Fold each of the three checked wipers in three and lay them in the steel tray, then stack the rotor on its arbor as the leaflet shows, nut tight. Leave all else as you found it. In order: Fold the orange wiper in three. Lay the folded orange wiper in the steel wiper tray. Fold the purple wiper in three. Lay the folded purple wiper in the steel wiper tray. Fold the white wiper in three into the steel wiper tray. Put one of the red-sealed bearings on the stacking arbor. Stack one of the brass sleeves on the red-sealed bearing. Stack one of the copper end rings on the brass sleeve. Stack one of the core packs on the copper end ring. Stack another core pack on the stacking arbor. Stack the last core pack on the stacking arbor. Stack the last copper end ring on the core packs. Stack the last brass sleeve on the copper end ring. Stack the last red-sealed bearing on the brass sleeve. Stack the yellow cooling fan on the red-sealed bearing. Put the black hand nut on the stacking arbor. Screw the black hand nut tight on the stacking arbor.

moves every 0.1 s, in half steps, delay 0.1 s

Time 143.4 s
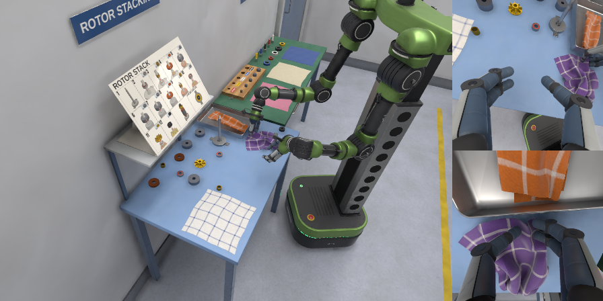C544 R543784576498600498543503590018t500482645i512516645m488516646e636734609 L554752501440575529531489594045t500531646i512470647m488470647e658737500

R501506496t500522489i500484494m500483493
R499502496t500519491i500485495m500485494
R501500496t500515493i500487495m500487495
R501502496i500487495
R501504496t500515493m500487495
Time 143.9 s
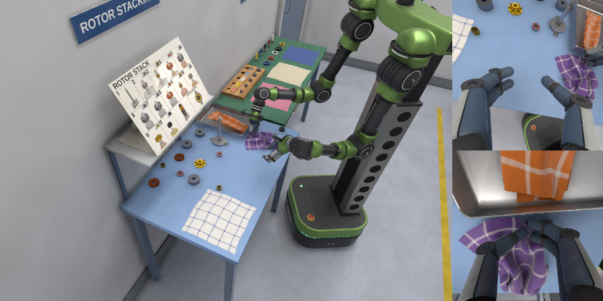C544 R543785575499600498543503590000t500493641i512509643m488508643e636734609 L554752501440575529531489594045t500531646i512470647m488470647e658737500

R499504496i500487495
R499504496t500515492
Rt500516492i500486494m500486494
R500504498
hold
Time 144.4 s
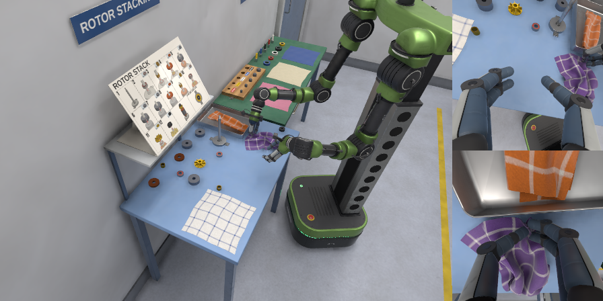C544 R542784574498600497543503590000t500494641i512509644m488508644e635734609 L554752501440575529531489594045t500531646i512470647m488470647e659737500

hold
hold
Rt500516491i500485494
hold
R502506500
Rm500485494
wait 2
R504500501500502500500 L499500504
R504492503502502502500 L496500510498500498500m500499500
R506482503503504505500 L493500519497500493500
R507470505505506507500t500517491 L490498527494500489500
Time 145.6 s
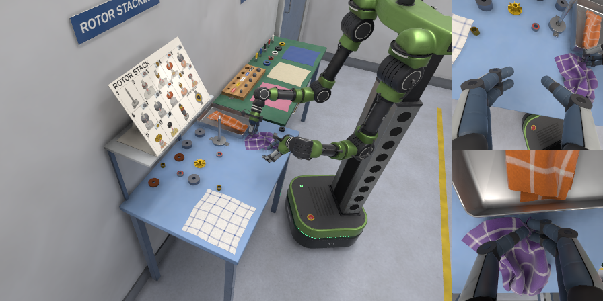C544 R542784574498600498543503590000t500494642i512508644m488507644e636734609 L554752502440575528531489594045t500531646i512470647m488470647e658737500

R509460506505506507500m500485493 L489500531494500487500
R511456506505506507500 L489500531492500487500t500501500i500499500
R511456506505508507500i500485493 L489500533494500487500
R509456506507508509500 L489500533494500487500m500499500
R509456506507508509500 L487500532494500487500t500501500i500499500
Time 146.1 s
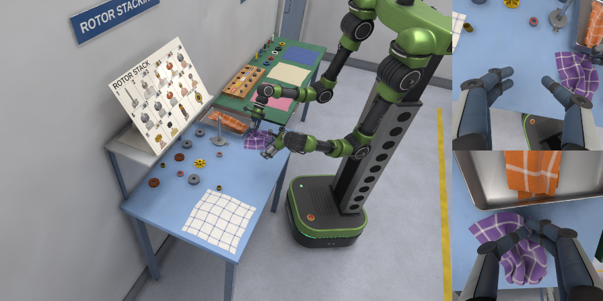C544 R544777575493600501547502588000t500494642i512508644m488507644e639735609 L551753507447581525530490595046t500532646i512469647m488469647e654736500

R509458506507506507500 L487500530494500487500
R507464505505506507500 L490500527494500489500
R506472503 L493500521495500491500
hold
hold
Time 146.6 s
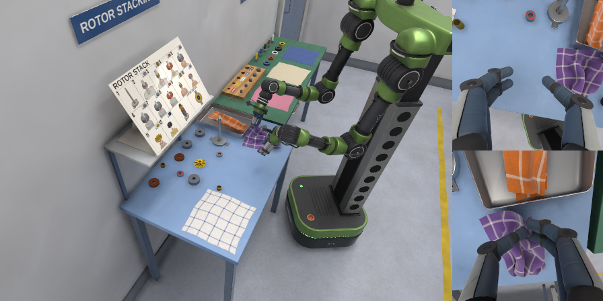C544 R545770576488599505551501586000t500494642i512508644m488507644e642735609 L549753513454586522529491595047t500533646i512468647m488468647e649736500

hold
hold
R504498503 L501500506
R504500503498500502500 L498500512498498498500
R503500505493500505500 L494502523497496493500
R505502505489500506500 L488502535498494490500
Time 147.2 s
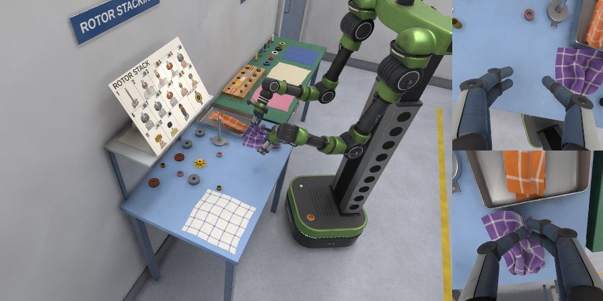C544 R545769576488599505551501586000t500494642i512508644m488507644e642736609 L548753514455587521529492595047t500533646i512468647m488468647e648735500

R505504507485500508500 L486504548496492485500
R507506507480500509500 L483508556497492483500
R507506509478500511500 L482512560495490481500
R507508509478500511500 L482514562495490481500
R507508509478500513500 L482518560495490481500
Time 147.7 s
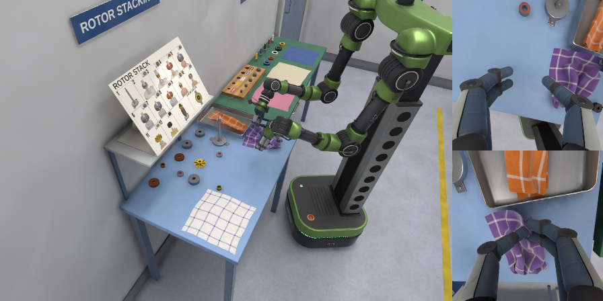C544 R546770577483598495550513585000t500494642i512508644m488507644e647736611 L545755523463592517523491597047t500533646i512468647m488468647e643734502

R507508509478500511500 L482520560495490481500
R507508509478500511500 L483522558495490481500
R507510509476500510500 L483522556495490481500
R507510509476500512500 L485524554495488481500
R509510509478500513500 L486524552495488481500
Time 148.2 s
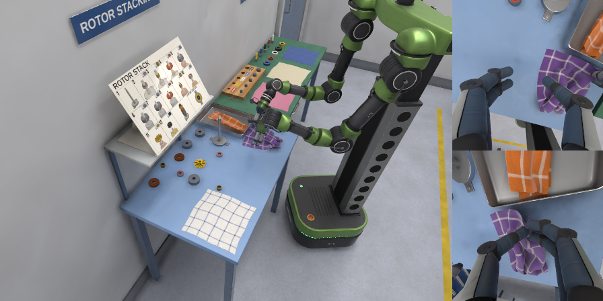C544 R546771578476595480549530582000t500494642i512507644m488507644e654737613 L541759535476596511515493599047t500533646i512468647m488468647e635732506

R509510507478500513500 L488530553493486481500
R507510507478500511500 L486532550493486481500
R507512509478500511500 L488538549493486481500
R507512509478502511500 L489540545493486481500
R507512507480502509500 L490540541493486483500
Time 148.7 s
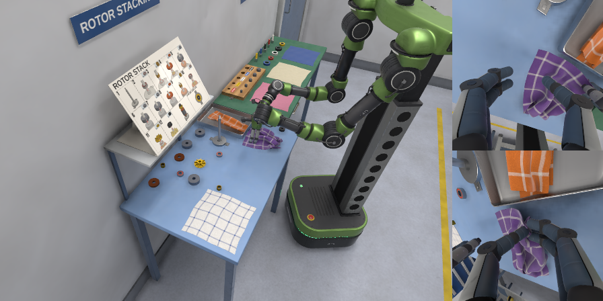C544 R547774580469588465546546576000t500494642i512507644m488507644e659737614 L539766545489599505505496600047t500533646i512468647m488468647e627728510

R505510507482502509500 L492536535492488485500
R503506505487500506500 L494528525496492489500
R504504503491500505500 L498518516497494491500
R504502501 L499510508
hold
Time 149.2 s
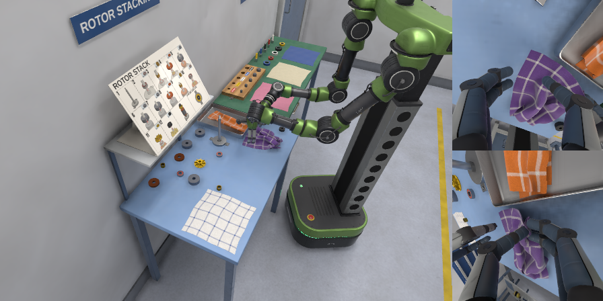C544 R548775581464582456543557570000t500494642i512507644m488507644e662737614 L537773551499600500497500600047t500533646i512468647m488468647e622725514

hold
hold
hold
L503504505
L505512509
L506522515498500500500
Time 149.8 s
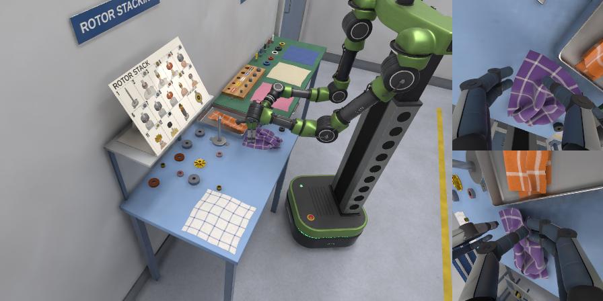C544 R548776581463581455543558569000t500494642i512507644m488507644e663737614 L537774552500600500496500600047t500533646i512468647m488468647e621725515

L507528519
L507530521496500501500
L507532521
L507528519
L506524515
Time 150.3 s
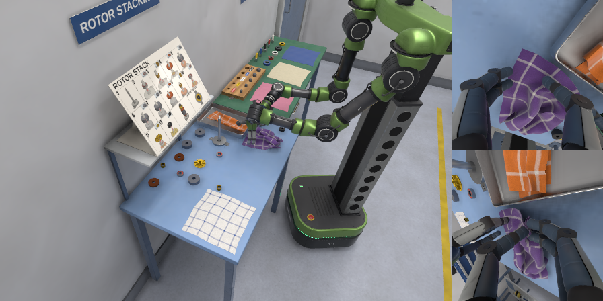C544 R548776581463581455543558569000t500493642i512507644m488507644e663737614 L538780556500600498496502600047t500533646i512468647m488468647e621725516

L504514511
hold
hold
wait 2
L502500498498500500500
L502502498
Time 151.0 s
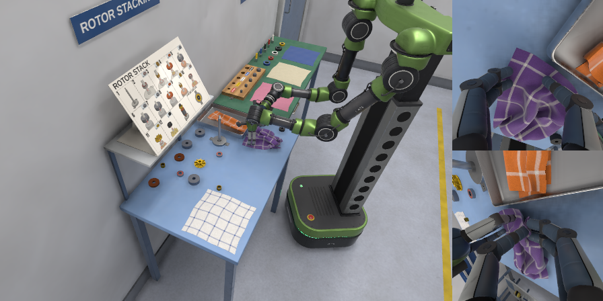C544 R548776581463581455543558569000t500493642i512507644m488507644e663737614 L538783558500600498496502600047t500533646i512468647m488468647e622725517

L502504498
L502506498
L502508498
L502508498
L502510498
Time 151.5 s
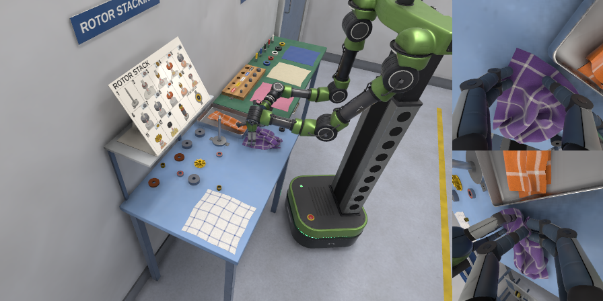C544 R548776581463581455543558569000t500494642i512507644m488507644e663737614 L538784558500600497496503600047t500533646i512468647m488468647e622725517

L502508498500500500500
Lt500501500
hold
hold
Lt500502500
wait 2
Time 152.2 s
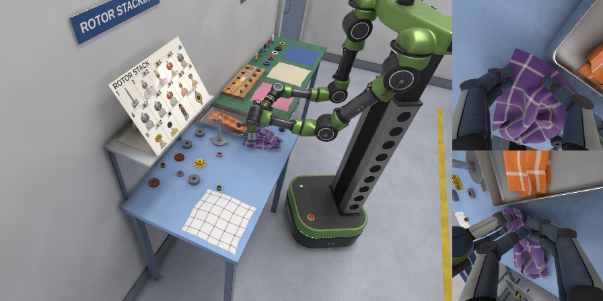C544 R548776581463581455543558569000t500493642i512507644m488507644e663737614 L538784558500600498496502600047t500532645i512468647m488469647e621725517

Lt500502501
L502508498
Lm500501500
L502506498t500496500i500504499m500504499
L504506501t500492499i500507499m500508499
Lt500489498i500509498m500509498
L504506499t500488497i500509498m500509498
L504506499t500492499i500507499m500507499
Lt500497500i500503500m500503500
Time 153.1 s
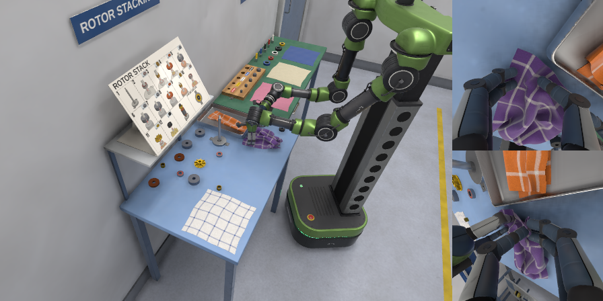C544 R548776581463581455543558569000t500493642i512507644m488507644e663737614 L538784558500600497496503600028t500523643i512477645m488477645e621725517

L502506498t500501502i500501501m500501501
Rt500518490
Lt500502502i500499501m500499501
hold
L502508498t500504502i500498501m500498501
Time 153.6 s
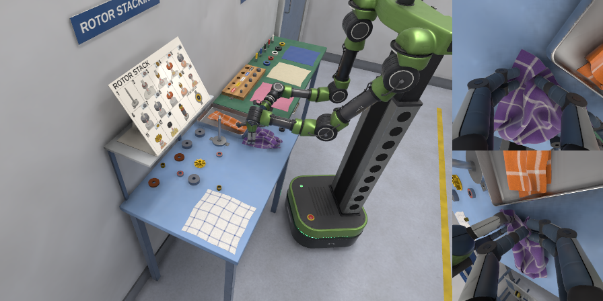C544 R548776581463581455543558569000t500493642i512507644m488507644e663737614 L538784559500600497496502600024t500520644i512479646m488480646e621724517

Lt500506502i500496501m500496501
Lt500507502i500495501m500494501
L504508499t500507502i500495501
L504506499t500508502i500496501m500495501
Lt500508502i500496501m500496501
Lt500508501i500497500
Lt500503501i500500499m500499500
L504508501t500497500i500504499m500504499
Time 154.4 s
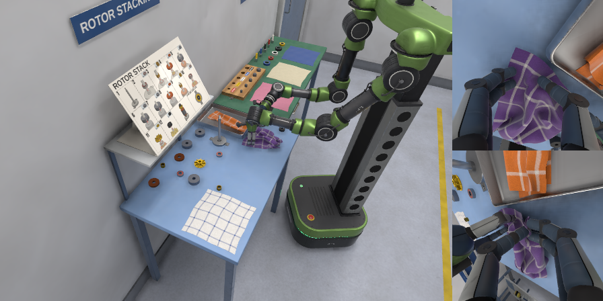C544 R548776581463581455543558569000t500494642i512507644m488507644e663737614 L538784559500600497496503600036t500526645i512473647m488473647e621724517

Lt500491498i500509498m500508498
L504508501t500483494i500514496m500514496
L504506501t500477490i500519494m500519494
L504504501t500481492i500515495m500516495
L504502503t500489497i500510498
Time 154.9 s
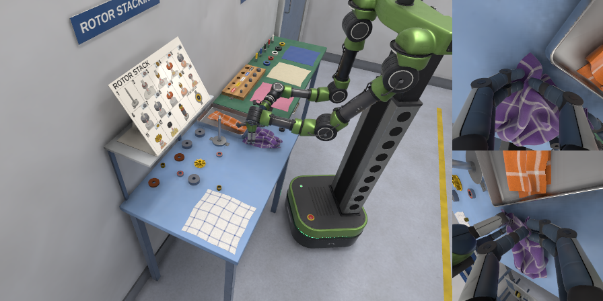C544 R548776581463581455543558569000t500493642i512507644m488507644e663737614 L538785559500600497496503600000t500506638i512490642m488489642e621724518

L502504502t500497501i500504500m500504500
L502504502t500501503i500501501m500501501
L502506500t500503504i500499502m500500502
Lt500505504i500498502m500498502
Lt500505503i500497502
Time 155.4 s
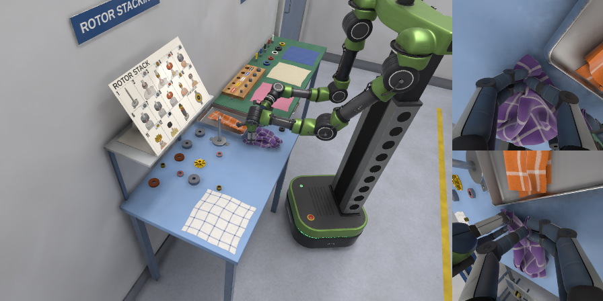C544 R548776581463581455543558569000t500493642i512507644m488507644e663737614 L538785560500600497496503600000t500506641i512492643m488491643e621724518

Li500497502m500497502
L504508501t500505503i500496502
Lt500507504i500494503m500495503
L504508501t500509504i500494503m500495503
L504508501t500506504i500497503m500497503
L504508503t500501501i500500501m500500501
Lt500494498i500505498m500505498
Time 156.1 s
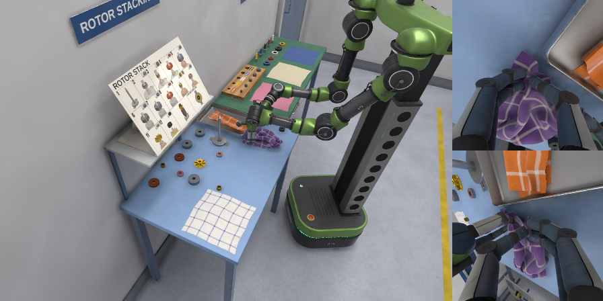C544 R548776581463581455543558569000t500494642i512507644m488507644e662737614 L538784560500600497496503600004t500510644i512489645m488489646e621724518

Lt500488494i500511496m500511496
L504508503t500485493i500513495m500513495
Lt500483491i500513494m500515494
L506506503t500483490i500513494m500515493
Lt500483490i500513494
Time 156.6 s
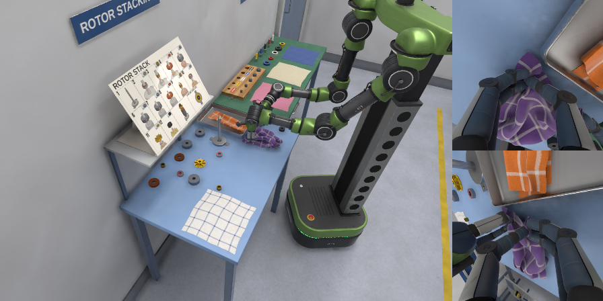C544 R548776581463581455543558569000t500494642i512507644m488507644e663737614 L538785561500600497496503600000t500505642i512494644m488492644e621724518

hold
Li500513494
L504508499
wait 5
L506504499502500500500
R502498498500498500500 L507502497
R503496496502498500500 L507494493506500503500
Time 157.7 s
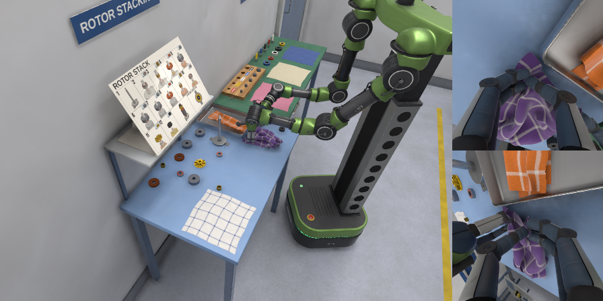C544 R548776581463581455543558569000t500494642i512507644m488507644e663737614 L538785561500600497496503600000t500505642i512495644m488492644e621724518

R503494496504496501500 L508484487508498503500
R505492493504494499500 L509472481511498506500
R505488493506492499500 L509462479515496508500
R506484491506492499500 L512454476519496509500
R506478491508490499500 L514448474520496511500
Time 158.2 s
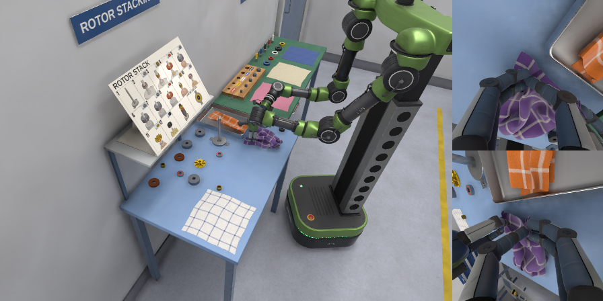C544 R549775580465583456541556572000t500494642i512507644m488507644e662737614 L539780558496600504494496600000t500505642i512495644m488493644e625727516

R504474490508490499500 L518446475522496512500
R503470492510488500500 L522444477522494514500
R503466494510486502500 L525442482520490515500
R503462494511486506500 L527442484518486517500
R503454496511484508500 L530442487515484519500
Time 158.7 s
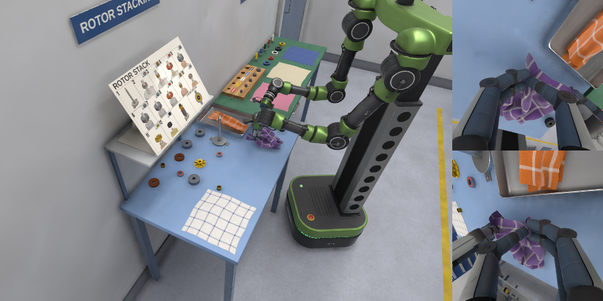C544 R549769578469585458535551579000t500494642i512507644m488507644e659737614 L542769554486597518491480598000t500505642i512495644m488493644e634731510

R503446496511484510500 L532442487513482520500
R503440496511484510500 L534442487513480520500
R503438496510484512500 L534444487513480520500
R503438496510484512500 L536444487513480520500
R503438496511484510500 L536444487511480520500
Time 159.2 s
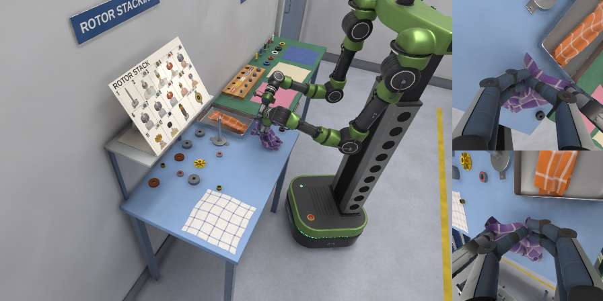C544 R549758578467586461522547586000t500493642i512507644m488507644e656737614 L548758552470592524482469593000t500505642i512495644m488493644e648735507

R501440496509480507500 L538444490507480519500
R499442496509478506500 L538446492505478519500
R499444494510476504500 L539448496501476518500
R497444493510474502500 L543448499499476516500
R495446491510474502500 L544448503498476516500
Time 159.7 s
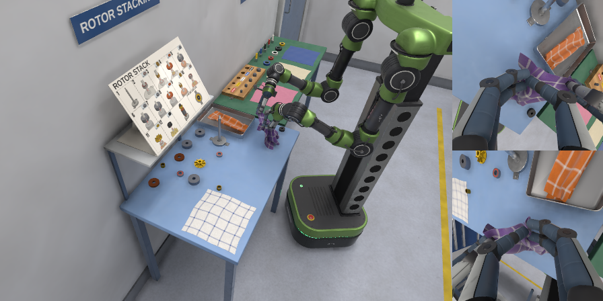C544 R549747576468587462507542591000t500493642i512507644m488507644e650737614 L555747550455586522472463589000t500505642i512495644m488493644e662737505

R494446489510472502500 L546448505498476516500m500515493
R494446489512474502500 L543450509495476517500
R494446487512474502500 L543450511496478515500
R494448487514476502500 L540450514490478513500t500482490
R494448485514478502500 L538450518487480508500i500513494
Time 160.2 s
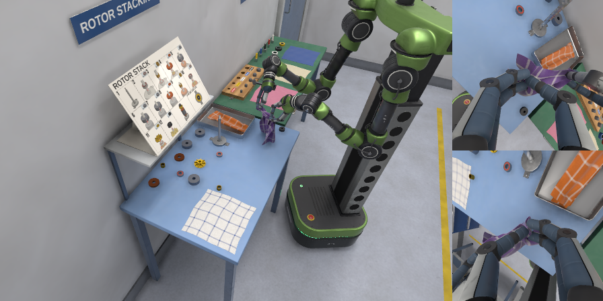C544 R548736574474589464490535593000t500493642i512507644m488507644e638735613 L563737552443581512462461584000t500505642i512495644m488493644e672737502

R492452485515482504500 L535452522485480506500
R492456485514484504500 L531458521485482504500
R494464487512486504500 L527464520488484502500
R496470489510490502500 L522472518490488502500
R497480491508492501500 L516478515492492501500m500515493
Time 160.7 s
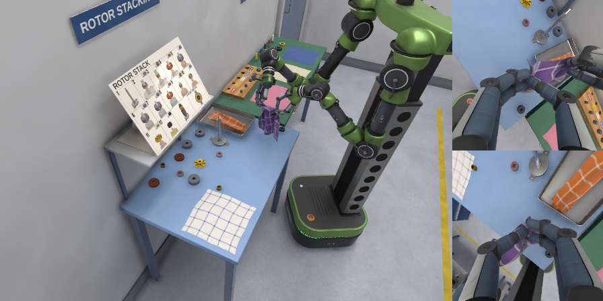C544 R547728571476592469477526594000t500494642i512507645m488507644e627731611 L569728556439579496453468582000t500505642i512495644m488493645e670737501

R499486494 L513486510494494501500
R500492498
hold
hold
hold
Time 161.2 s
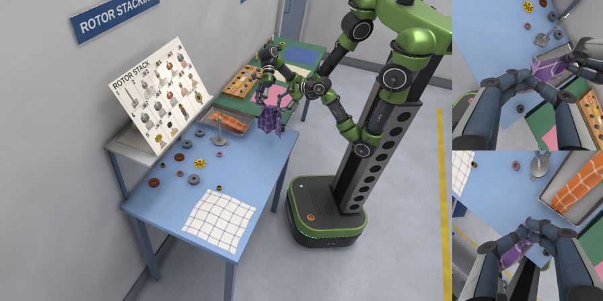C544 R547726570477593471475523594000t500494642i512507645m488507644e624730610 L570726557439578492451470582000t500505642i512496644m488493645e668737503

hold
hold
hold
hold
hold
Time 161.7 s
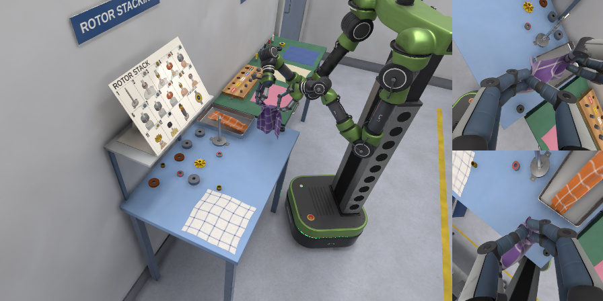C544 R547726570477593471475523594000t500494642i512507645m488507644e624730610 L570726557439578492451470582000t500505642i512496644m488494645e668737503

hold
hold
hold
hold
hold
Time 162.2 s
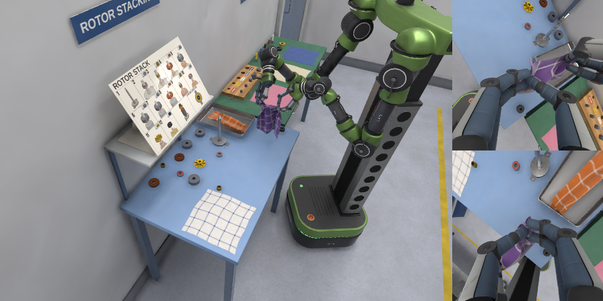C544 R547726570477593471475523594000t500494642i512507645m488507644e624730610 L570726557439578492451470582000t500505642i512496644m488494645e668737503

hold
hold
hold
hold
hold
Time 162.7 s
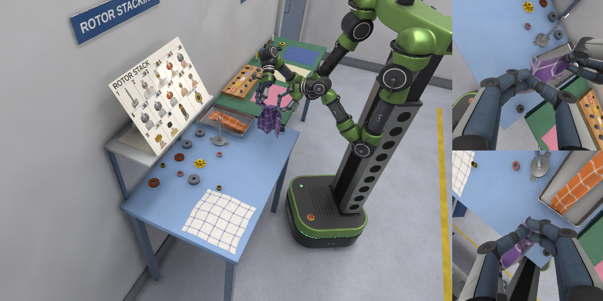C544 R547726570477593471475523594000t500494642i512507645m488507644e624730610 L570726557439578492451470582000t500505642i512496644m488494645e668737503

hold
hold
hold
hold
hold
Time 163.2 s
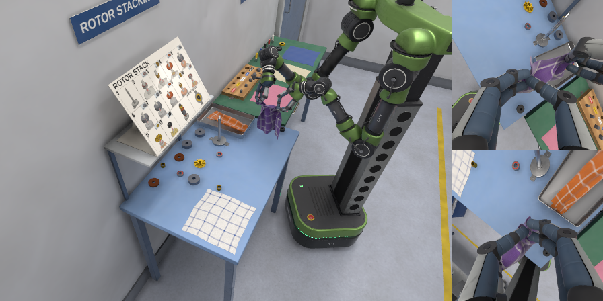C544 R547726570477593471475523594000t500494642i512507645m488507644e624730610 L570726557439578492451470582000t500505642i512496644m488494645e668737503

hold
hold
hold
hold
hold
R498496500 L502500500t500483490i500511494m500513493
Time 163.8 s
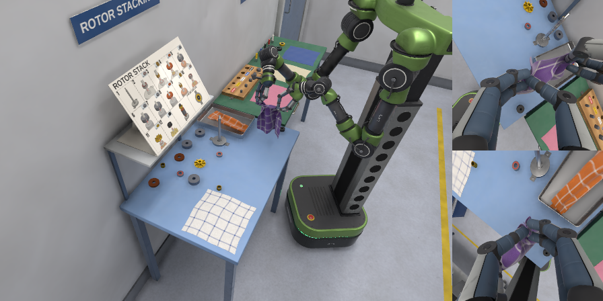C544 R547726570477593471475523594000t500494642i512507645m488507644e624730610 L570726557439578492451470582000t500505642i512496644m488494645e668737503

R498494500 L500500502t500498497i500498499m500500498
R500490500 L498500502t500518502i500483502m500483501
R500490500 L497500504t500524503i500476503m500476502
R502490500m500485493 L495500503t500527504i500474503m500476503
R502490498 Lt500516502i500484501
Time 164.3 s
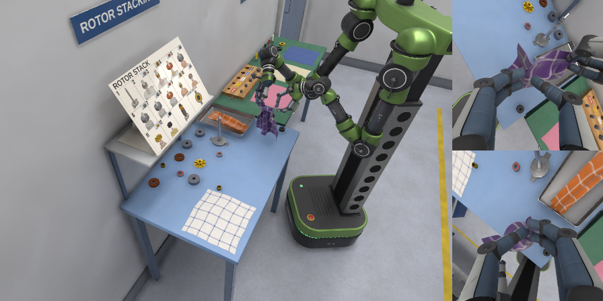C544 R546725570476593471475523594000t500494642i512507645m488507644e623730610 L569726557439579492451470582019t500518644i512483645m488481645e667737503

R502492498500500502500 L500498500502502500500
R502494498 L507498497502506500500t500502500m500498500
R500494498499502504500 L513500492504510501500
R500492498499502508500 L518500489504516501500
R499490496500502510500 L525500484506522503500
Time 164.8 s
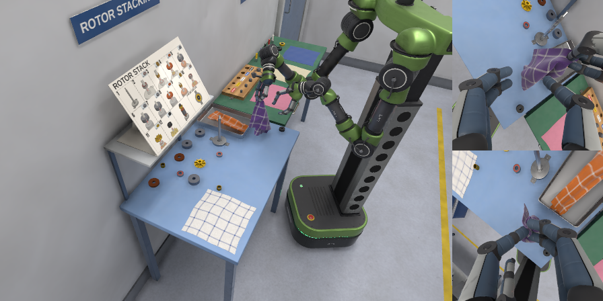C544 R546723570475592471475523594000t500494642i512507645m488507644e623730610 L570726557439579494453469583050t500534646i512467647m488467647e668737503

R499488494500504514500 L530500478508528503500
R498486490500504514500 L530500474510530504500
R498486488498504516500 L528500474512532504500
R496486487498504516500 L526500474512532504500
R494488487498504516500 L524500473512534504500
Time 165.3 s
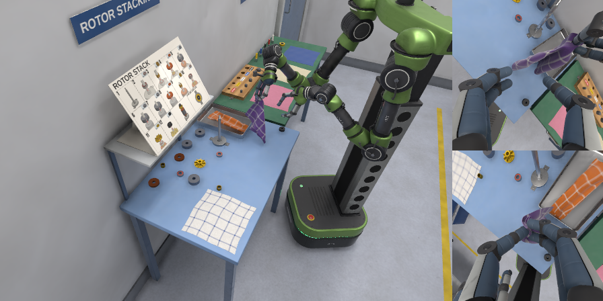C544 R545721569467590471475521595000t500494642i512507645m488507644e625730609 L575726554438578510469464588050t500534646i512467647m488467647e678737497

R494486485499504516500 L522500473509532506500
R494488485500504514500 L518500475507532507500
R493486483498504516500 L516504474500528512500
R491486480498504516500 L515510472495526517500
R492486476498506516500 L511520469488522522500
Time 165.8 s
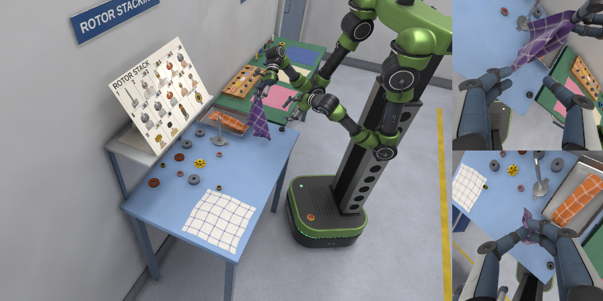C544 R543719566457585471476520595000t500494642i512507645m488507644e627731609 L578727549439574528491459591050t500534646i512467647m488467647e687735498

R492486474498506514500 L508528465486522524500
R490486472498504514500 L502536460486520524500
R487486470500504514500 L499542455486520524500
R487486470500504514500 L495546453486520524500
R485486467500504514500 L495550453486520524500
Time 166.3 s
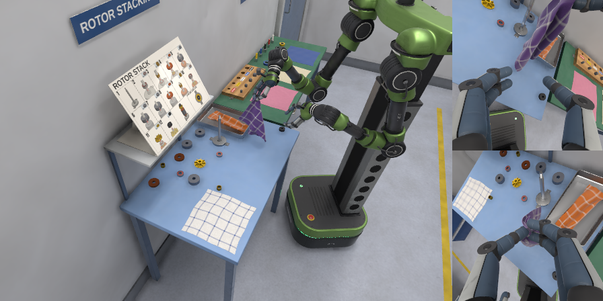C544 R541716561448580472477519595000t500494642i512507645m488507644e629732607 L579732541432566531511467594050t500534646i512467647m488467647e695733502

R487486470498504514500 L495546457488518522500
R490488474498502512500 L494540463491516519500
R493492481498502510500 L494530473492512513500
R496494487 L495522481494508509500
hold
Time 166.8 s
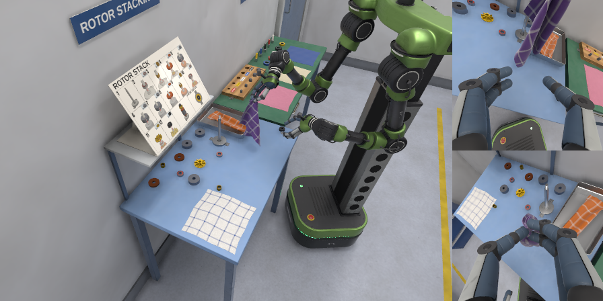C544 R538714555440575473478517596000t500494642i512507645m488507644e629732605 L578741533427559535527477593050t500534646i512467647m488467647e697732507

R501498496
hold
hold
hold
hold
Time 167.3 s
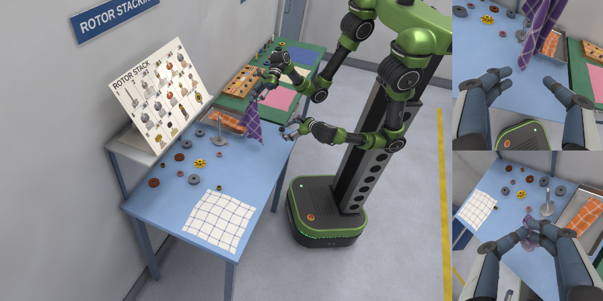C544 R537713554439575473478517596000t500494642i512507645m488507644e629732604 L577743532426557536529479593050t500534646i512467647m488467647e697733508

hold
hold
hold
hold
hold
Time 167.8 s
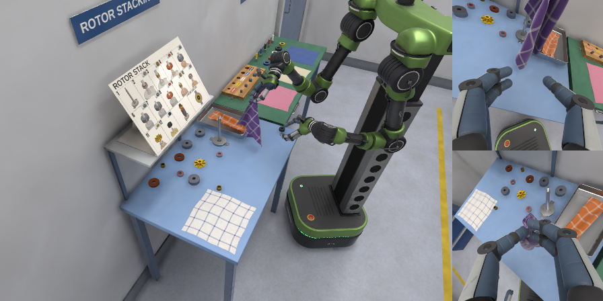C544 R537713554439575473478517596000t500494642i512507645m488507644e629732604 L577743532426558536529479593050t500534646i512467647m488467647e697733508

hold
hold
hold
hold
hold
